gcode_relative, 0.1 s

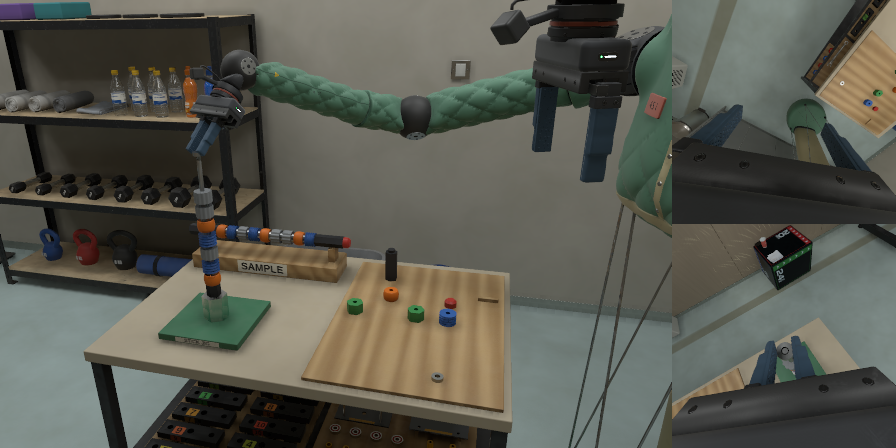R 1077 -178 1214, 46 54 -70, 77 -64 0, 22. L 573 444 1344, 0 0 -100, 0 -100 0, 110. Base. Camera 861 1014 1503, -6 -93 -37, -100 7 -2

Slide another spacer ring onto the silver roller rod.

T1 G91 G1 X0.0 Y0.7 Z-6.5 A0.0 B0.0 C0.0 S12.3
T2 G91 G1 X0.1 Y0.4 Z-0.1
